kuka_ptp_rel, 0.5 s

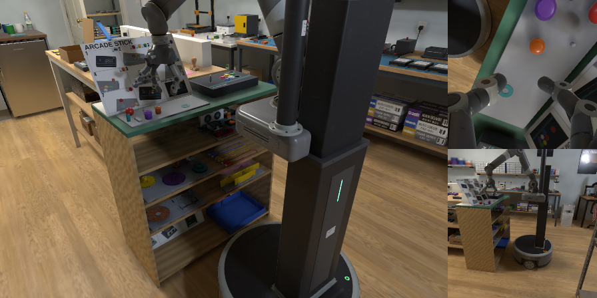R joints -16 20 14 105 -24 65 -16, 513 237 982, 0 -1 -100, 86 52 0, 43, tips 0 -34 176, 30 125 157, 0 32 178, -30 125 157. Torso joints 718. Base. Camera -544 697 1335, 72 -50 -49, -58 -82 -2

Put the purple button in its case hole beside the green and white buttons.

PTP_REL {A1 -8.93, A2 6.48, A3 1.02, A4 -5.19, A5 -2.09, A6 -0.60, A7 12.37}
GRIP(43.5)
